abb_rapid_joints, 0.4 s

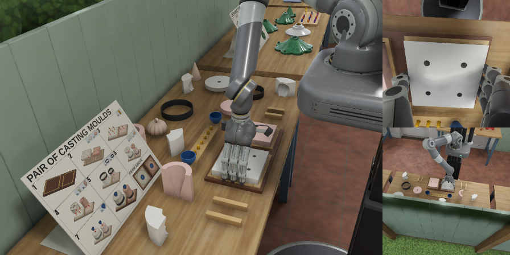R joints 39 72 35 134 -132 46 -8, 357 13 860, -1 -1 -100, -11 99 -1, 152, tips 0 -96 174, 30 85 177, 0 85 177, -30 85 177. Torso joints 980. Base. Camera 1 896 1619, 44 -72 -54, -87 -49 -7
MoveAbsJ [38.9,72.1,35.0,134.1,-131.9,46.4,-8.3], vmax, fine, tool0;
g_MoveTo 152.3;
Set_thumb [0.0,-95.9,173.8];
Set_index [30.3,85.5,177.3];
Set_middle [0.0,85.4,177.3];
Set_ring [-30.3,85.5,177.3];
Set_torso [980.0];
Set_base [0.0,0.0,0.0];

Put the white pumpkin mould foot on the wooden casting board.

MoveAbsJ [38.5,72.7,34.7,133.8,-132.7,47.0,-7.9], vmax, fine, tool0;
Set_thumb [0.0,-103.8,169.2];
Set_index [30.3,97.3,174.2];
Set_middle [0.0,97.3,174.2];
Set_ring [-30.3,97.3,174.2];
